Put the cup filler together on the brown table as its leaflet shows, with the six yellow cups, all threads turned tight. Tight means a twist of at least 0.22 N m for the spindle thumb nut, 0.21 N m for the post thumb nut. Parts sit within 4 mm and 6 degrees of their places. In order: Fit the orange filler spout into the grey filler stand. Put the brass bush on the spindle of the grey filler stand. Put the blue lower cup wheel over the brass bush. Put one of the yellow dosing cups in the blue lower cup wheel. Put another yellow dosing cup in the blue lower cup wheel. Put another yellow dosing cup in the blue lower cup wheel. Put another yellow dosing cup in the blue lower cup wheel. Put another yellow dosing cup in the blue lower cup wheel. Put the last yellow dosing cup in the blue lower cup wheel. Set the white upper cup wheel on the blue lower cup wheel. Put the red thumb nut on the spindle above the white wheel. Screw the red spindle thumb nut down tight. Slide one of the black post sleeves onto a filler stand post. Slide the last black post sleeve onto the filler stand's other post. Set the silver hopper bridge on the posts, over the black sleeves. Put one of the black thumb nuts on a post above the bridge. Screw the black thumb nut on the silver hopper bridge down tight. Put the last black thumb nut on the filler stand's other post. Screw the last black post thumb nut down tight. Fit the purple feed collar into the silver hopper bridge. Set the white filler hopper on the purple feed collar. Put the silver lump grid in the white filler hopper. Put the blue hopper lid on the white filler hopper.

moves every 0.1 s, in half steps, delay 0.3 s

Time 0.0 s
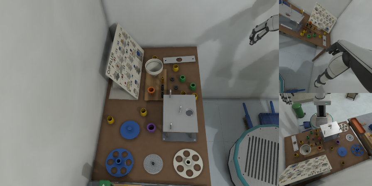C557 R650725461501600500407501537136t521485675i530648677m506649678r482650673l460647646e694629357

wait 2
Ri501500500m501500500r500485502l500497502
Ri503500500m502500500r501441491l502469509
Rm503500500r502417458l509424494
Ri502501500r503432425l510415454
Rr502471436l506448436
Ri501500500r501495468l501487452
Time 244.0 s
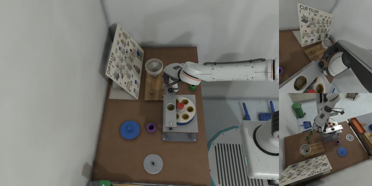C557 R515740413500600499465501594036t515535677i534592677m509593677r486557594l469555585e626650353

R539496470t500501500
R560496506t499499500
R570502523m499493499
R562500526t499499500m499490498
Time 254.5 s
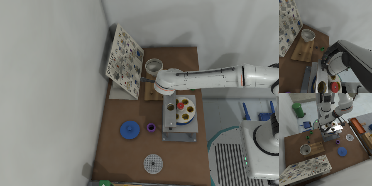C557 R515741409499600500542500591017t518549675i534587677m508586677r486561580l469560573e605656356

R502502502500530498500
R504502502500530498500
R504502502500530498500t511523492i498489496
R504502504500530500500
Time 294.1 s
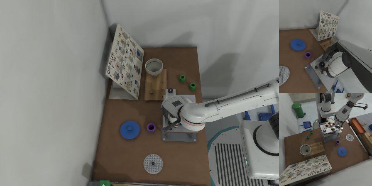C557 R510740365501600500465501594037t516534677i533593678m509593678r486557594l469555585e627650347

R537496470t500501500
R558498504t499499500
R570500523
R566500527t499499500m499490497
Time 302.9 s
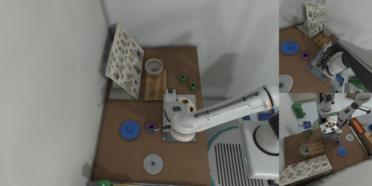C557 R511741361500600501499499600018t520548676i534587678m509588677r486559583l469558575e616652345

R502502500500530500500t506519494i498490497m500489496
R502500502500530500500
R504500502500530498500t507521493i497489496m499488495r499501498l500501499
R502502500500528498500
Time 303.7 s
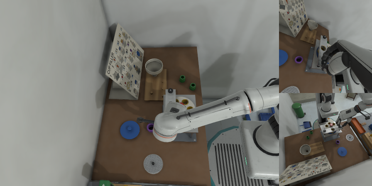C557 R511741361500600501541499591017t519549675i534586678m508588678r485561581l469559574e602657343

hold
hold
R504500500500512500500
R504500500500524500500
R502500502500528500500
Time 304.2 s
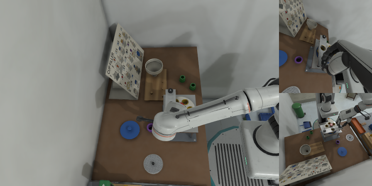C557 R511741361500600500542500591017t519549676i534586678m509588678r485561580l468559573e602657343

R502500502500528500500t510524492i497488496r500500499
R502500502500528500500
R504500502498528498500
R504500502498530498500
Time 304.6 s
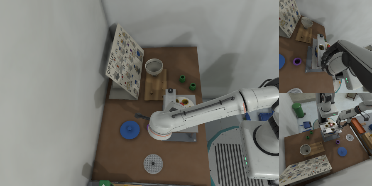C557 R511741361500600501552500585017t519549676i534586678m508587678r485561580l468559572e598659343

R502500502500528500500
R504500502500518500500t512524492m500490495
hold
hold
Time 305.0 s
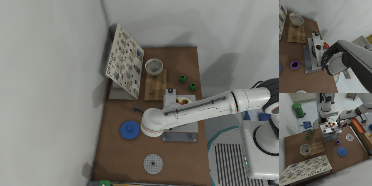C557 R511741361500600500570499571016t519548676i534586678m508586677r486561579l468559572e592662344

hold
Rt513524492
hold
hold
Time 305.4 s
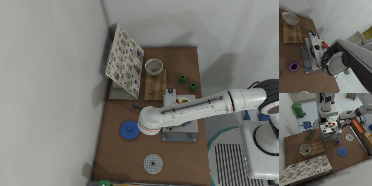C557 R511741362500600501575499566017t519548676i534586678m509586677r486561579l468559572e591663344

R502498502500500500500t514524492i497487496
hold
hold
hold
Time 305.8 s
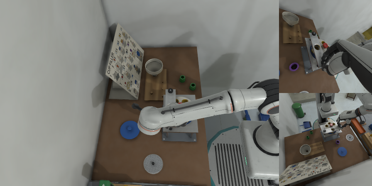C557 R511741361500600501575499566017t519548676i534586678m509586677r486561579l468559572e591663344

R502498502500500500500t514525491
hold
hold
hold
Rt510518494i497490497m499493497
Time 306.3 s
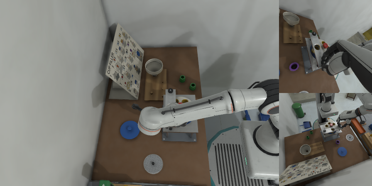C557 R511741361501600501574499567017t520548676i535587678m509586677r486561579l468559572e591663344

Rt503505499i499497499m500498499
Rt500499500i500501500m500501500
Rt501499500i500501500m501501500
Rt501498500i500502500m500502500
Rt501498500i500503500m500502500
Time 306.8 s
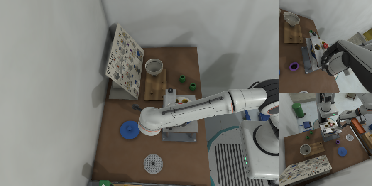C557 R511741361500600501574499567018t520547676i535587678m508587677r486561579l468559572e591663344

Rt501495500i500505500m500505500r500499502l500499502
Rt501495500i499504500m500505500r500498506l501498505
Ri499502500m500503500r500495507l502496506
Rr500498508l502498507
Rr500500505l501500505
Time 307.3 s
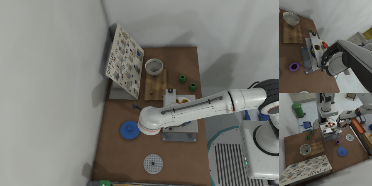C557 R511741362501600501575499567024t520544676i535590678m509590677r486561579l468559572e591663344

Rr500501505l500501504
Rr500500503l500500503
Rr500500503
Rr500499502l501500502
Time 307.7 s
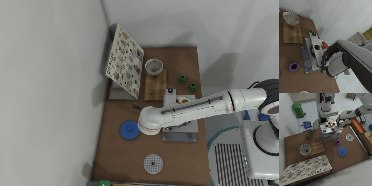C557 R511741362501600501575499567032t521540676i534593678m509594677r486558589l470556581e591663344

Rl501500501
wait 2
R498478504500502500500t500495501i500504500m500504501
R489460509t500490501i500510500m500510501
R472468519498488498500t500485500i500515500m500514500
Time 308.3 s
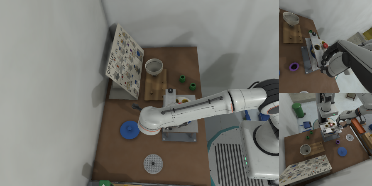C557 R511741362501600501575499567032t521540676i534593678m509594677r486557594l470556585e591663344

R457486526498472496500t500488500i500512500m500512500
R453500528498466496500
R453506528498464496500t500497500
R457516526498462496500
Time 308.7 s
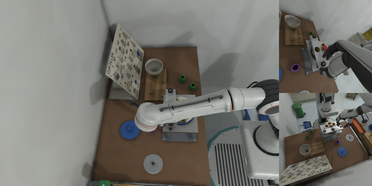C557 R508735363501600500573499569052t521530677i534603678m509604678r486557594l470556585e589665345

R462524522500462496500
R468530519500462498500
R475534514498462498500
R481538512498464498500
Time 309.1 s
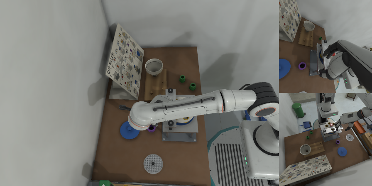C557 R498737369506600499552497585065t521523677i534610678m509610678r486557594l470556585e584668345

R483542508500464498500
R487544507500462498500
R491544505498462498500
R494544503498464498500
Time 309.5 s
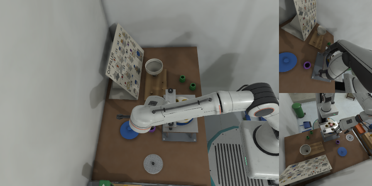C557 R492744372511599500526497596066t521523677i534610678m509610678r486557594l470556585e583669345

R496546504498464498500
R496548502498464498500
R498550502498464498500
R500552500498466498500
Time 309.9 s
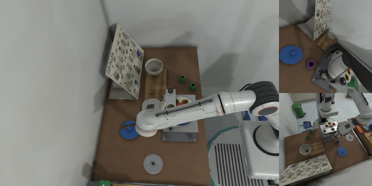C557 R489755374514599503499497600066t521523677i534610678m509610678r486557594l470556585e586667345

R500550500498468498500
R500548500498474498500
R502542500500482500500
R504524500500490502500
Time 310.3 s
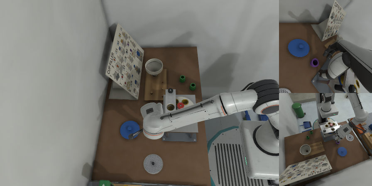C557 R488766374517598506472499596066t521523677i534610678m509610678r486557594l470556585e588665345

R502506500
hold
hold
R493506505500500500500
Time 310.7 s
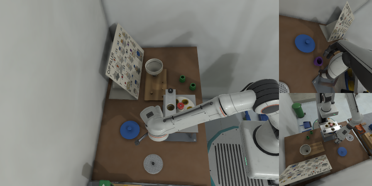C557 R488774374518598508458500591066t521523677i534610678m509610678r486557594l470556585e588665346

R487516509500498500500
R487528509
R493536507t500504500i500497500m500497500
R498532504t500503500i500499500m500498500
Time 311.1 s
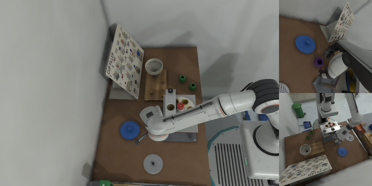C557 R487775375517598508458500591066t521523677i534610678m509610678r486557594l470556585e588665346

R502524502t501507499i500497499m500496499r500501498l500500498
R502510500t500501500i500499500m500499500r500501500l501500500
Rt500504500i500497500m500497500r500500499l500500499
Rt500499500i500499500m500499500r500500501l500500501
